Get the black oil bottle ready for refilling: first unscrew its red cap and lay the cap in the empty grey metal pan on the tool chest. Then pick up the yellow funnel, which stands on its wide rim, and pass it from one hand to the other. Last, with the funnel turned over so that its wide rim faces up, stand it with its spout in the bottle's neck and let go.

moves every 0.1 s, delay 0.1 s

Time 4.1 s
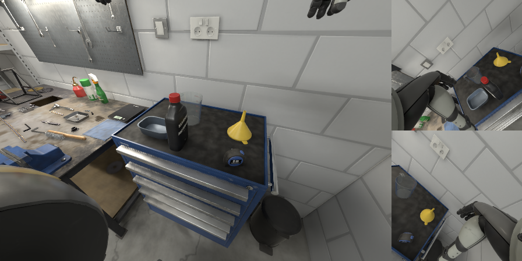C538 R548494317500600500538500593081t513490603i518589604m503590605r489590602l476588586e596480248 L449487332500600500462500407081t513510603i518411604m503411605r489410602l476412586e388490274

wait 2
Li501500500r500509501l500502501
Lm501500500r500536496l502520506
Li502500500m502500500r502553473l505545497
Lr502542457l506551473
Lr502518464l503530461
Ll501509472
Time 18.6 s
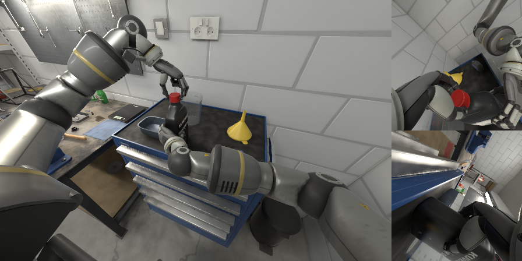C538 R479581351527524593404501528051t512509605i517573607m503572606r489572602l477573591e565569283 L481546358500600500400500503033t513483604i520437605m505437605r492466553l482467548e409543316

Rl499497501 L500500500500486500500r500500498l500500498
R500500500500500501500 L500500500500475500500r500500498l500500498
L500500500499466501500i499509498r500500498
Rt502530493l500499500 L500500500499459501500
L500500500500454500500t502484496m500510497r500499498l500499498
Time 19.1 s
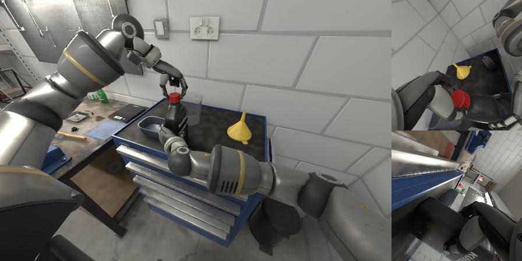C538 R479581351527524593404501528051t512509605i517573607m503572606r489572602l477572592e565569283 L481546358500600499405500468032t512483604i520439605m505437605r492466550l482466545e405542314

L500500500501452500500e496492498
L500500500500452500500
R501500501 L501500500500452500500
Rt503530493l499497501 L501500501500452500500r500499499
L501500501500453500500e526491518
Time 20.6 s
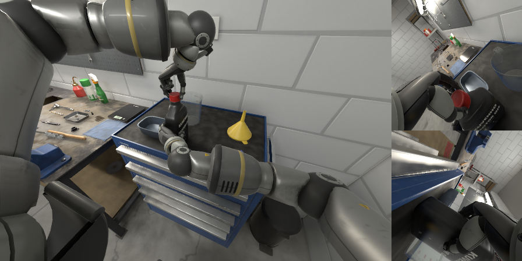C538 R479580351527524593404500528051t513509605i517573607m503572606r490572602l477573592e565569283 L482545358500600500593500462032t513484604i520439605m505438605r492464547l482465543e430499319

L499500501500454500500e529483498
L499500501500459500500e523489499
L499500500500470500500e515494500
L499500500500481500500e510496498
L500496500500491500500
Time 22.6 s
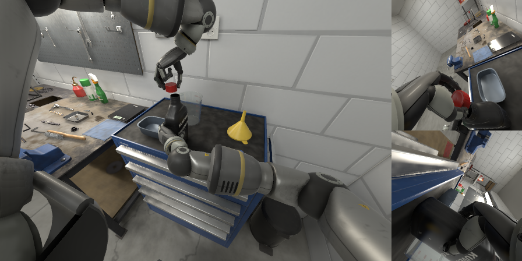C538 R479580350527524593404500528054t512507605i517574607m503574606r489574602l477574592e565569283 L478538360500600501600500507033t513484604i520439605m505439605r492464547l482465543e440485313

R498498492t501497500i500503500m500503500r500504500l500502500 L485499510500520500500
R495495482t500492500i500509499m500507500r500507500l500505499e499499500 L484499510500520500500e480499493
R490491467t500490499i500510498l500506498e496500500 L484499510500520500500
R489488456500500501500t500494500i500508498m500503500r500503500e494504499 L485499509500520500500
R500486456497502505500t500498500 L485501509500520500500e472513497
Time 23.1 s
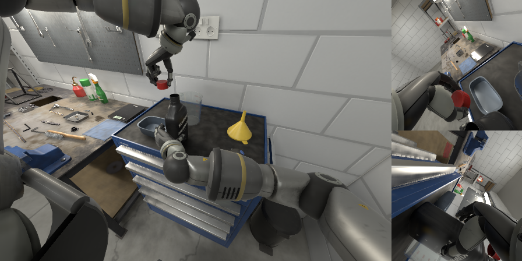C538 R477578343527524593404500528069t513500604i517583606m503580606r489580602l477579590e564569283 L470537366500600500595500470033t513484604i520439605m505439605r492464547l482465543e430485310

R517484465495505511500 L485501510500520500500e472516498
R537485485493508517500 L486503510500520500500e473516497
R552487502491510521500i501500500 L487504508501520500500e473519497
R559489511490511522500m501500499 L487507508501520500500e473522497
R559490514490511524500i500499500 L488510508500519500500e475525498
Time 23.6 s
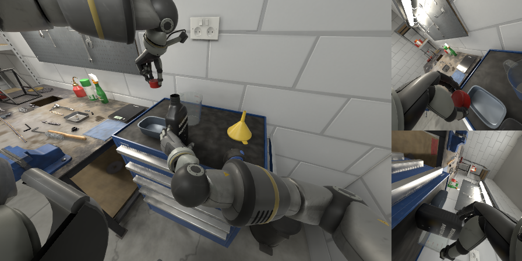C538 R490571329529540587410481539072t513498604i517585605m503581606r489581602l477581589e575574277 L462538371500600500577500436033t513484604i520439605m505439605r492464547l482465543e415493309

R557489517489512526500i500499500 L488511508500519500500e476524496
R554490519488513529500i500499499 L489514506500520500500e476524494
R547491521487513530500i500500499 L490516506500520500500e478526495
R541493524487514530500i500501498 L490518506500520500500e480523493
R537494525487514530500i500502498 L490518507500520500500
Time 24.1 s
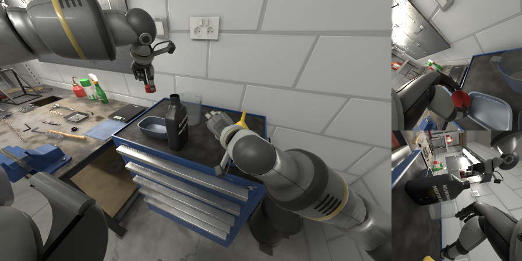C538 R519567338518571569439453564069t513498604i517579607m504581605r489581602l477581589e592577263 L456545375500600500548500412033t513484604i520439605m505439605r492464547l482465543e402506307

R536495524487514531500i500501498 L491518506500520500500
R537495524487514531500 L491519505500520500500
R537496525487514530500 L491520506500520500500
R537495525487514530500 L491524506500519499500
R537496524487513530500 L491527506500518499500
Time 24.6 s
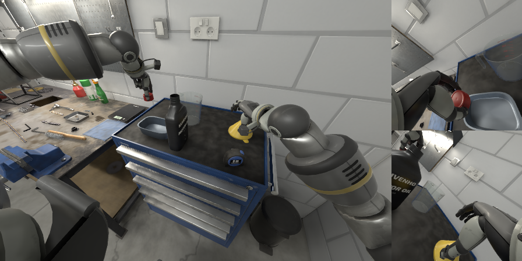C538 R538564351486587547489451587070t513498604i517580605m504581605r489581602l477581589e593580260 L451555378500600500512500401033t513484604i520439605m505439605r492464547l482465543e394516302

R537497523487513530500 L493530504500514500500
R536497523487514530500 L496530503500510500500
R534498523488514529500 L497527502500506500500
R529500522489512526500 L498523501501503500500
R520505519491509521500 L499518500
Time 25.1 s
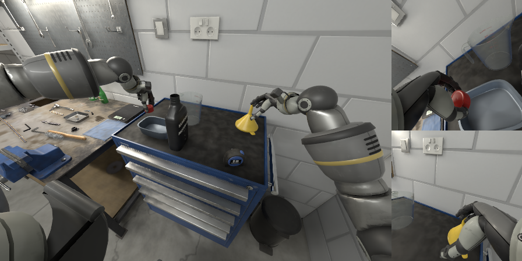C538 R557562363448578535533481592070t513498604i517580605m504581605r489581602l477581589e591578263 L448570380500600500489500401033t513484604i520439605m505439605r492464547l482465543e390523299

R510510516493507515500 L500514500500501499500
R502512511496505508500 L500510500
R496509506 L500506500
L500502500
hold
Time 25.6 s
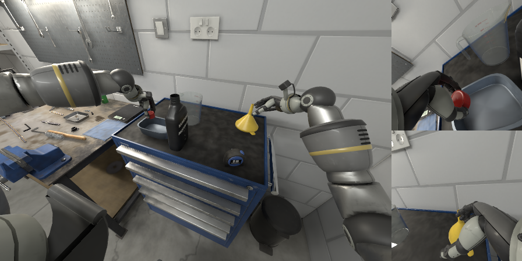C538 R561566370434567533545500589070t513498604i517580605m504581605r489581602l477581589e587578267 L448577380501600500487500401033t513484604i520439605m505439605r492464547l482465543e390525299

hold
R504500503500503500500 L500506500
R510499507500506500500 L500512499
R515497511500509500500 L500519500
R519496514500511500500 L500524500
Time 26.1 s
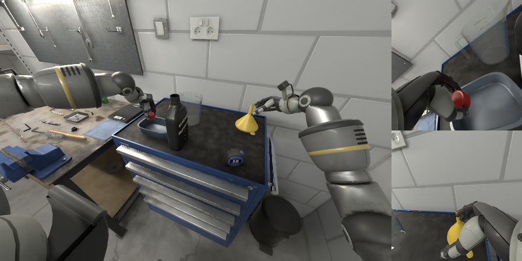C538 R563566372435567536549500587070t513498604i517580605m504581605r489581602l477581589e586578267 L448580380501600500487500401033t513484604i520439605m505439605r492464547l482465543e390526300

R520496515500513500500 L500526500
R519497516500513500500 L500525500
R512501515500510500500e498493507 L500521500
R505504513501507500500e501493505 L500517500
R501506509e503494502 L500512500
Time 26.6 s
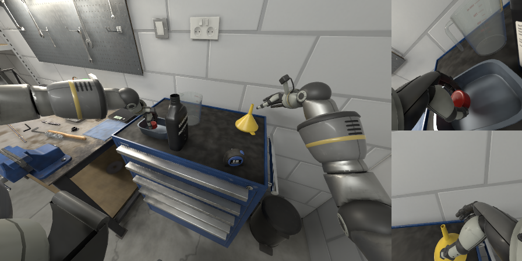C538 R572565380444567549566501575070t513498604i517580605m504581605r489581602l477581589e585574271 L448593380501600500487500401033t513484604i520439605m505439605r492464547l482465543e391528301

R499503504e503495501 L500507500
R498502501e502498500
hold
L500500500
Lt500482496i500507499m500508498
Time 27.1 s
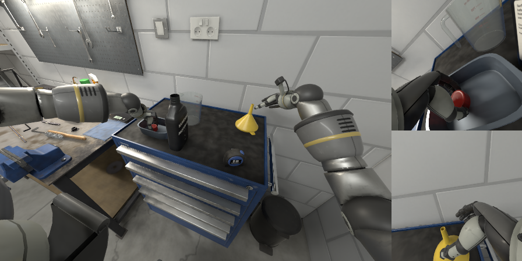C538 R572567383446567551569500573070t513498604i517580605m504581605r489581602l477581589e586572271 L447596380501600500487500401033t513484604i520439605m505439605r492464547l482465543e391529302

hold
hold
R499503503t500504500i500495500m500496500r500496500l500497501 Lt500491499i499504499m500505499
R497506506t500505500i500494500m500494500r500495500l500496502 L500499500t501500500i499500500m500501500
R494510510t500505500i500494500r500495500 L500498500t501501500i500499500m500500499
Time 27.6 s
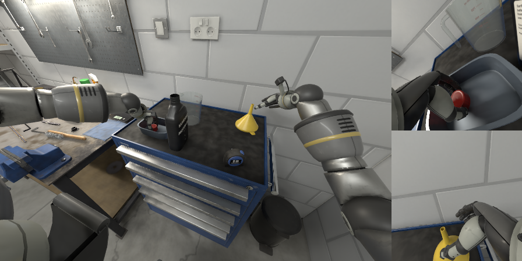C538 R572567383446567551569500573068t513499604i517579605m504580605r489580602l477580590e586572272 L447596380501600500487500401033t512484604i521439605m505438606r492464547l482465543e391529302

R491513512t500505500i500494500m500495500r500495500l500496501 L500497500i500499500m500499500
R491512510t500505500i500494500m500495500r500495500l500494501 L500494500t500500499i500499500m500499500
R492510508t500505500i500494500m500495500r500495500l500494501 L500490500t500501500i500499500m500499500
R495507505t500504500i500494500m500495500r500495500l500495500 L500482500t500505500i500495500m500495500
R497504503t500504500i500495500m500495500r500495500l500495500 L500474500t500504500r500501501l500501503
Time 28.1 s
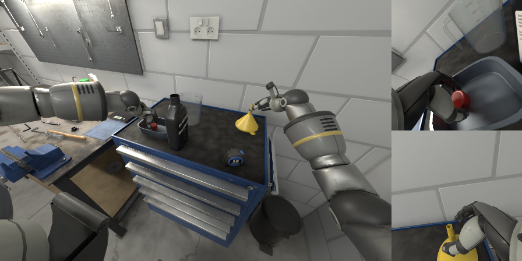C538 R568573389446567551568500573050t513507605i517569605m504571605r489571602l477572592e581572274 L447594380501600500487500401037t513487604i520437605m505436605r492464547l482465543e391529301

Rt500504500i500495500m499495500r500495500l500496500 L500468500t500502500r500502505
Rt500504500i500495500m499495500r500495500l500495500 L500468500r500501504l500502505
R500500500t500504500i500496500m500495500r500495500l500496500 L500475500r500501502
Rt500504500i500496500m500495500r500495500l500496500 L500483500i499499500r500501504l500500502
Rt500504500i500496500m500495500r500495500l500496500 L500491500r500501504l501500501
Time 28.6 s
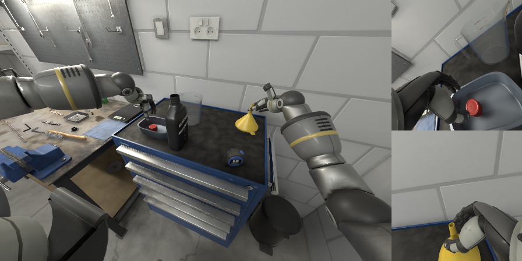C538 R568574389446567551569500573036t513513605i517561605m503563605r489564602l477564592e580572275 L447579380501600500487500401045t513490604i520433605m505432605r492465551l482467548e389527299

Rt500505500i500496500m500495500r500495500l500496500 Li500499500l501500501
Rt500505500i500496500m500495500r500495500l500496500
Rt500505500i500496500m500495500r500495500l500495500 Lr500500501l500500501
Rt500505500i500496500m500495500r500495500l500495500
Rt500505500i500496500m500495500r500495500l500495500
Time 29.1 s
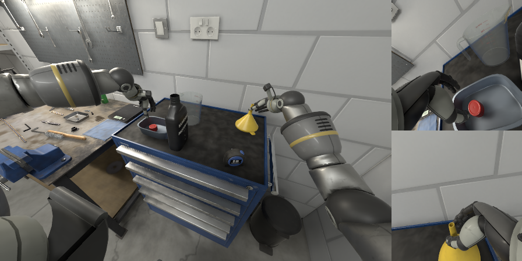C538 R567574389446567551569500573023t513520605i517555605m503555605r489556602l477558592e580572275 L447576380501600500487500401045t513490604i520432605m505432605r492466555l482467549e389526299

Rt500505500i500496500m500495500r500495500l500495500
Rt500505500i500496500m500495500r500495500l500495500
Rt500503500i500495500m500495500r500495500l500495500
Rt500505498i500498499m500499499r500495500l500495500
Rt501515495i500495497m500498498
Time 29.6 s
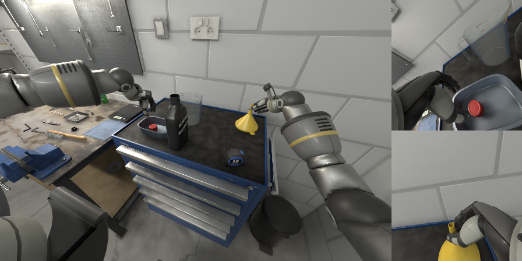C538 R568574389446567551569500573012t513524605i517550606m503549606r489548602l477550592e580572275 L447576380501600500487500401045t513490604i520432605m505432605r492466555l482467550e389526299

Rt502523491i500491496m501496497
Rt502523491i500488496m501494497
Rt502521492i499487495m501493497
Rm500492497
hold
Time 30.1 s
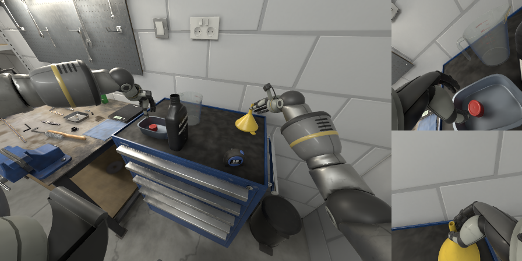C538 R568574389446567551569500573010t513528604i518551605m504550605r489544602l477546592e580572275 L447576380501600500487500401045t513490604i520432605m505432605r492466555l482467550e389526299

hold
R498492499 L503494498499498497500t500496500i500504500m500504500
R497483497 L506487494497496493500i500502500m500502500
R494468493 L510477489495492486500t501488499i499505500m500506499r500500498l500500499
R491457489500501502500e506487504 L514469484494489481500t500498500i500502500m500502500r499500500l501500500
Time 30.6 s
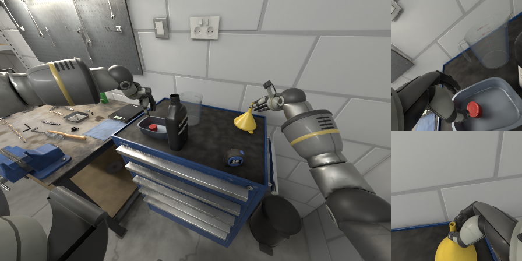C538 R567571389446567551569500573009t513528604i517550605m503549605r489544602l477546592e581571275 L449574379506600498490499401041t513487604i520434605m505434605r492466555l482467550e389526298

R487453484502501508500e514485500 L517462481493488478500t500495499i500504499m500504499
R483456480503502514500e516490495 L518461480492488476500t499504500i500499500m500499500r500500501l500500501
R481463476504503520500e511502493 L519462480492487475500i500499500
R478469475505503524500e505512491 L519462480492487476500
R478475474506502525500e499518491 L518462480492488476500
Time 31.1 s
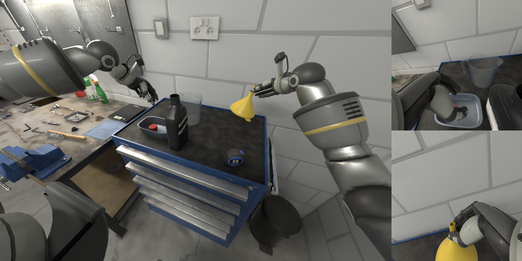C538 R559547380436553556570510571009t513528604i517550605m503549605r489544602l477546592e586567274 L459554369547588492509486401035t513484604i520436605m505437605r492466555l482467550e385526294

R478475474506502525500e494519491 L519462480492488476500
R477476474506503525500e497515491 L519463479492487476500
R477476475506503525500e497514493 L519463480493487476500
R478477475505503525500e498513494 L520463480493487476500
R477476476506503526500e497510495 L521463479492488475500
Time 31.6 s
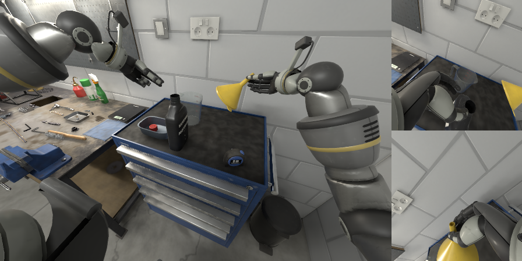C538 R546532366424512564563534569009t513528604i517550605m503549605r489544602l477546592e585576270 L471532358582557497522465409037t512486604i520436605m505436605r492466555l482467550e383527289

R476476476506503525500e493510496 L522463479492488476500
R477477476505503524500e489510499 L524467481493488478500
R480481480504502520500e490508500 L528475487494490482500
R485485485504502516500e488508502 L530484492496494487500
R490490490503501511500 L524492497498497493500
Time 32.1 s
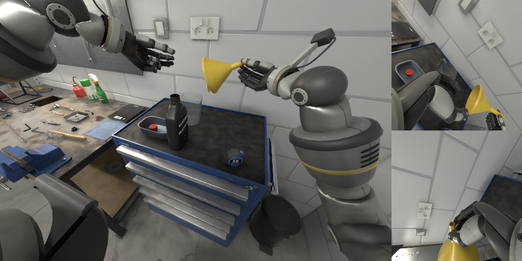C538 R534519353431473567548552570010t513528604i517550605m503549605r489544602l477546592e581581268 L484513348597520512522444420037t512486604i520436605m505436605r492466555l482467550e383524290

R494494493502501507500 L514499500
R496496496 L507501501
R499499499500500501500
L500500500
hold
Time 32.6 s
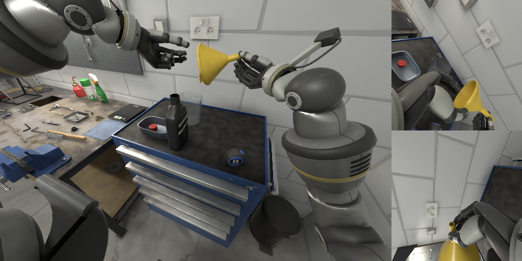C538 R531515350436463567542556572010t513528604i517550605m503549605r489544602l477546592e577583269 L492511348598515514520442421037t512486604i520436605m505436605r492466555l482467550e386520294

hold
L504502498499497499500t500498500i500501500m500501500
L511504496498495498500t500495500i500504500m500505500
L519506496498494497500
L524506498499493497500i500504500m500505500
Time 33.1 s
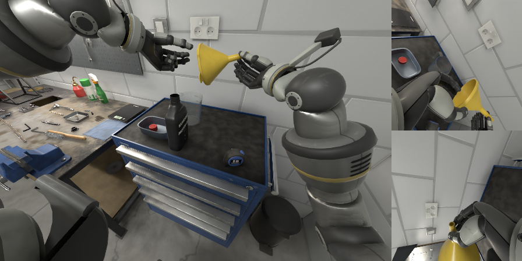C538 R531515350436463567542556572010t513528604i517550605m503549605r489544602l477546592e577583269 L495512347597513519523440423031t512483604i520438605m505439605r492466555l482467550e387519295

Rt503520492m501492496 L523505501499496499500t500497500i500504500m500505500
L520503503t500497500i500504500m500504500
L514502503i500504500m500505500
L508501502t500497500i500504500m500505500e506493503
L503500501t500497500i500504500m500505500
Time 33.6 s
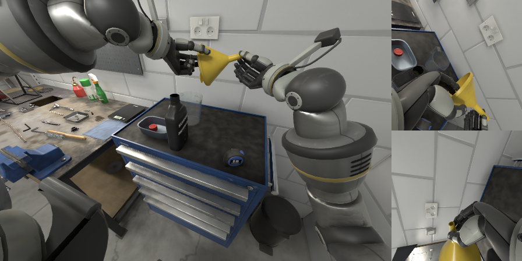C538 R531515350436463567542556571010t514528604i517550605m504549605r489544602l477546592e577583269 L505514347597512523525438425020t513478604i520445605m505446605r492466555l482467550e395514302

Lt500497500i500504500m500505500
L500501500t500497500i500505500m500505500
Lt500497500i500505500m500505500
Lt500497500i500505500m500505500
Lt500496500i500505500m500505500
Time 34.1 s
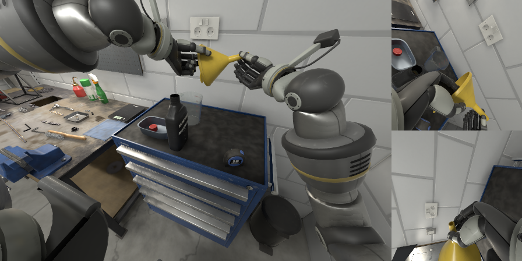C538 R531516350436463567542556571009t514528604i517550605m504549605r489544602l477546592e577584269 L506515348597512523525438425009t513474604i520452605m505454605r492466555l482467550e395513303

Lt500496500i500505500
Lt500496500i500505500
Lt500499500i500503500
Lt501490497i498505498m499506497r500500499l500500499
Lt502479492i497509495m499511494r500500498l501500498
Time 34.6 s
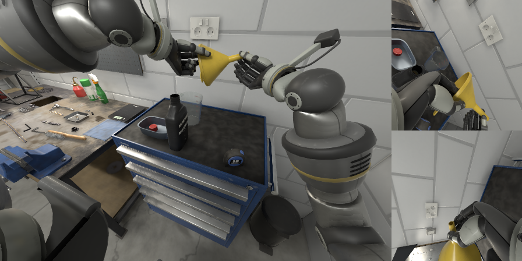C538 R531516350436463567542556572009t514528604i517550605m504549605r489544602l477546592e577584269 L506515348597512523525439425001t513471605i520457606m505457606r492466555l482467550e395513303

Lt503472486i496512493m498514491r500500497
Rt500515495i500490497m500494498 Ll501500498
Rt500505499i500496499m500498499 Li495512494r500500498l500500498
Rt500499500i499500500m500500499 L499500500t503472486i494510495r500500498l500500498
R501501499i499500500m500501500r500501500l500501500 Lr500500498l500500498
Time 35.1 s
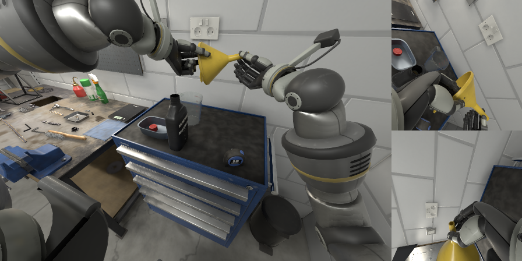C538 R531515350436463567542556572011t514527604i517551606m504549605r489544602l477546592e577584269 L506515348597512523525439425000t513469604i523459604m506459605r492467552l482467547e395513303

Ri500501500m500501500r500502500l500502500 L499499500
R503502497t501500499m500501500r500502500l500502500 L498499501502500501500i494511495r500500498l500499498
R506503494t501498500i500503500m500503500r500504500l500504500 L496499503504501503500
R512506488t500493500i500507499m500508500r500509500l499508500 L492499505507503505500
R518508483t499491500i500510499m500511500r500514500l499513500 L488497508510505508500t503474487i498514493r500499498l500499499
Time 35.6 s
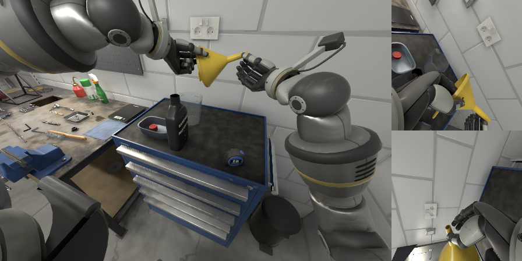C538 R533517348436463567542556571016t514524604i517554606m504552605r489548602l477550592e578585267 L504514349596514523526442423000t514468604i517457605m506459605r492467549l482466544e395513302

R524510480t499490500i501511500m500512500r500516500l499512501e521509477 L484496510514507511500
R528509478t499491500i501509500m500510500r500512500l500512500e525508474 L482494511517508514500
R530508478r500508500l500509499e524507472 L481494511519509515500
R530507479i500503500e523505470 L482494510520509515500t500474487m498512493r499499499l500499499
R527506482 L482494509520509515500
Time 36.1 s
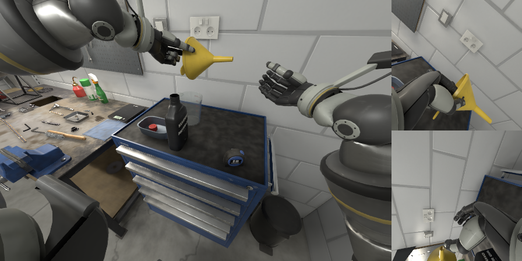C538 R547521336436463567542556571043t513511604i518567605m504567605r489567602l477568592e588589254 L495512354594531515524474406000t515468604i519458605m506460604r492466548l482465544e390517298

R524506484m499501500 L484494507519509516500
R517504489 L485494506519509516500
R510502494 L486494504520509515500
R505501497 L487495502520509515500
L488496500520509516500
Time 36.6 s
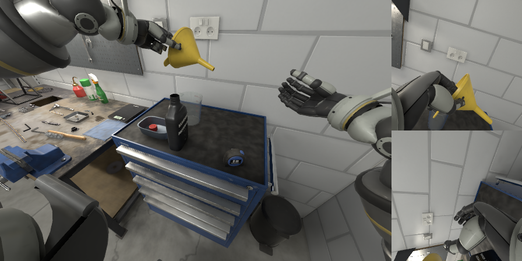C538 R557523330436463567542556572045t513511604i518568605m503568605r489568602l477570591e596590243 L486510357584551515509515402000t514468604i519458605m505459605r491465547l482464543e386521294

L489498498519510516500t499475487i497513494m498513492r500499500
L489499497519510515500
L490500496520509515500
L491501495520509516500
L491503493519509516500t499474487i497511495
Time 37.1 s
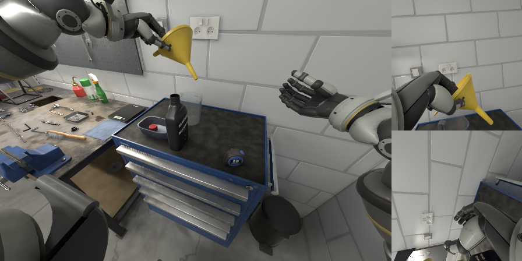C538 R557524330436463567542556572045t513511604i518568605m503568605r489568602l477570591e596591242 L480509356570567524483549414000t514469604i520459605m506459605r491464547l482464543e383525290

L491505492519509515500
L490507491519509515500
L491508491518509515500i495507496
L493507492516508513500
L494506493513506510500
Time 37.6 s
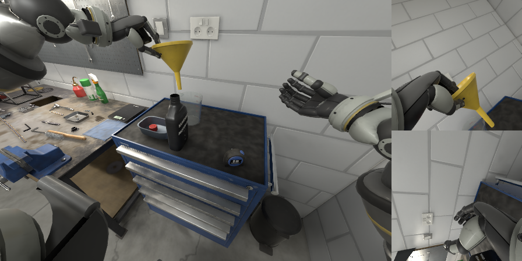C538 R557524330436463567542556572045t513511604i518568605m503568605r489568602l477570591e596591242 L474513352555574539454565440000t513469604i520459605m506458606r491464547l482464543e380530284

L495505495508504507500t501474487i497510495m497515490
L497504497505503504500
hold
hold
hold
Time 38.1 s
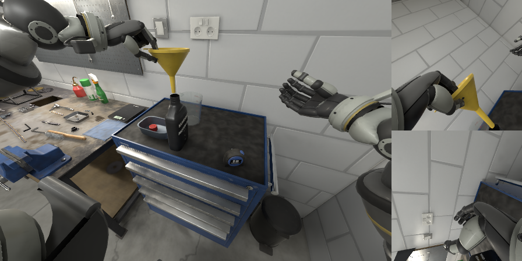C538 R557524330436463567542556572045t513511604i518568605m503568605r489568602l477570591e596591242 L473515350551574544445567451000t513468604i520459605m506458606r491464547l482464543e378533281

L500503501502500500500
L500508502503500500500
L500515502503500500500
L500520501502500499500e498510493
L500523500e498511493
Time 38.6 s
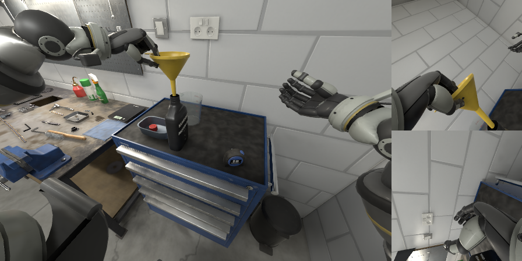C538 R557524330436463567542556571045t513511604i518568605m503568605r489568602l477570591e596591242 L473519351551572547445569454000t513468604i520459605m506458606r491464547l482464543e378534280

Re501498499 L500523500e498510494
L501521499
L500517499
L500514500i497509496m498516490
L501508501
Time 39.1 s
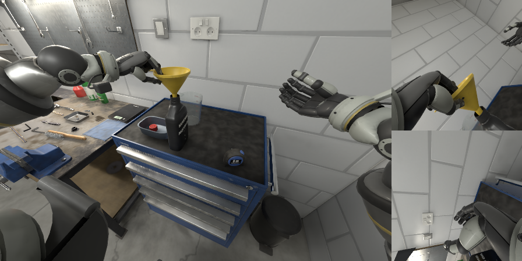C538 R557524330436463567542556572045t513511604i518568605m503568605r489568602l477570591e597590243 L473530351551572547445570454000t513468604i520459605m506458606r491464547l482464543e376538277

L500503500
hold
L500500500
hold
hold
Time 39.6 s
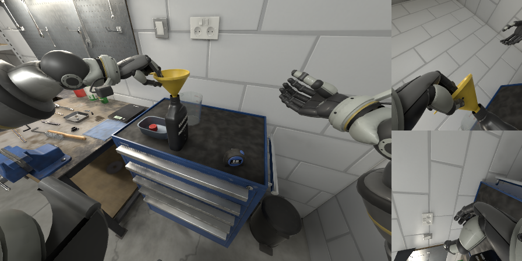C538 R557524330436463567542556572045t513511604i518568605m503568605r489568602l477570591e597590242 L473532351551572547445570454000t513468604i519458605m505459605r491464547l482464543e376539276

Lt500480491i498508496m499512492
L499499499t500493498i500503499m500504498
Lt500501500i500499500m500499500
hold
Li500499500
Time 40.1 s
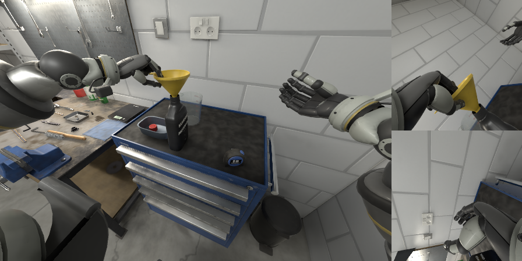C538 R557524330436463567542556572045t513511604i518568605m503568605r489568602l477570591e597590242 L473532351551572547445570454001t513470604i519457605m505457606r491464547l482464543e376539276

L499499500t500500499i500499500m500500499
L497496498t500502500i500497500m500497500
L494492495t500507500i500491500m500491499r500500501l500501502
L489484489t500510501i500488500m500487500r500501503
L484477485t500509500i501489500m500488500r500503504l501502504
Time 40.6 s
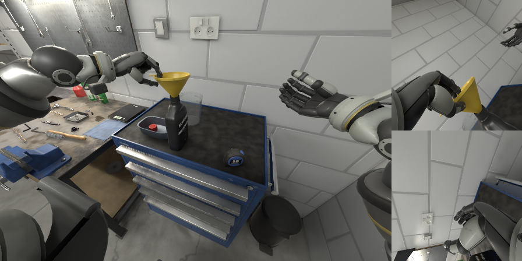C538 R557524330436463567542556571045t513511604i518568605m503568605r489568602l477570591e597590242 L471530350551572547445570454007t513473604i519453605m505453605r491464547l481465543e376540275

L480472482t500505500r500501505l500501502
L479468480t500501500l501502503
L479467479t500499500r500501503l501501503e500509495
L480469481i500499500r500500502
L485477486r500500502
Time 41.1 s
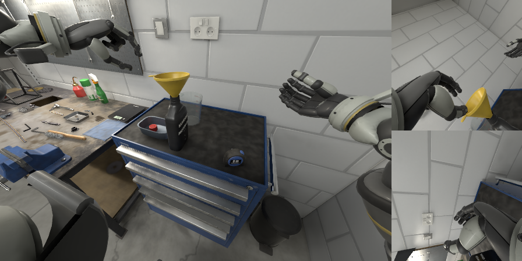C538 R557524330436463567542556572045t513511604i518568605m503568605r489568602l477570591e597590242 L460513339551572547445570454026t513481604i520442605m505441605r492467554l482467549e375544270

L490486492l500500501
L495493496
hold
hold
hold
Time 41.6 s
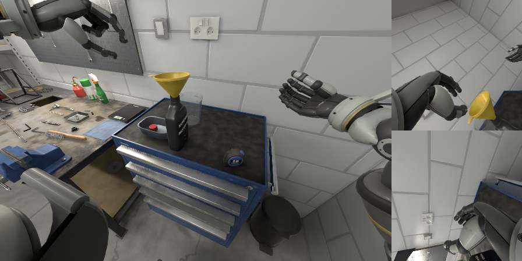C538 R557524330436463567542556572045t513511604i518568605m503568605r489568602l477570591e597590242 L456507335551572547445570454026t513480604i520441605m505441605r492466555l482467550e375545269

hold
hold
hold
hold
hold
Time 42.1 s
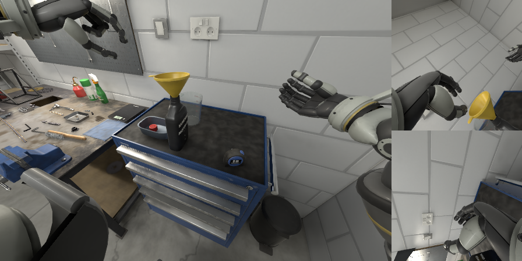C538 R557524330436463567542556572045t513511604i518568605m503568605r489568602l477570591e597590242 L456507335551572547445570454026t513480604i520441605m505441605r492466555l482467550e375545269

hold
